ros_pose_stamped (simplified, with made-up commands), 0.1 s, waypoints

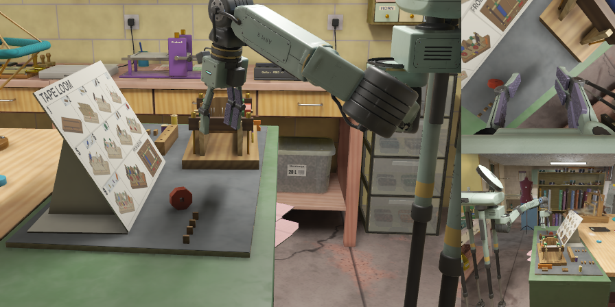R 614 96 1019, 13 -16 -98, -69 -72 3, 65. Base. Camera 474 1246 1306, 9 -95 -29, -100 -10 0
pose: {position: {x: 0.6139, y: 0.0959, z: 1.0192}, orientation: {x: 0.924, y: -0.368, z: 0.090, w: 0.051}}
gripper: {position: 0.0652}
base: {forward: 0.0000, left: 0.0000, turn_left: 0.000}

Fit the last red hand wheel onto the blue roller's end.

pose: {position: {x: 0.6344, y: 0.1464, z: 1.0082}, orientation: {x: 0.892, y: -0.436, z: 0.107, w: 0.063}}
base: {forward: -0.0006, left: 0.0005, turn_left: 0.000}
